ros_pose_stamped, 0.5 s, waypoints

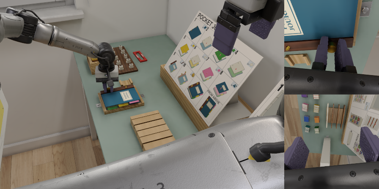R 544 33 543, -2 13 -99, 95 30 2, 94. L 367 600 54, 0 0 -100, -97 24 0, 16. Base. Camera 232 -346 768, 23 75 -62, 96 -30 0
right_pose: {position: {x: 0.5437, y: 0.0331, z: 0.5433}, orientation: {x: -0.589, y: -0.806, z: -0.047, w: 0.048}}
right_gripper: {position: 0.0940}
left_pose: {position: {x: 0.3672, y: 0.6004, z: 0.0537}, orientation: {x: 0.618, y: -0.786, z: 0.001, w: 0.001}}
left_gripper: {position: 0.0165}
base: {forward: 0.0000, left: 0.0000, turn_left: 0.000}

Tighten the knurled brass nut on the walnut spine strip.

right_pose: {position: {x: 0.5437, y: 0.0329, z: 0.5432}, orientation: {x: -0.589, y: -0.806, z: -0.047, w: 0.048}}
left_pose: {position: {x: 0.3667, y: 0.6000, z: 0.0537}, orientation: {x: 0.114, y: -0.994, z: 0.000, w: 0.001}}
left_gripper: {position: 0.0265}
base: {forward: 0.0000, left: -0.0004, turn_left: 0.000}
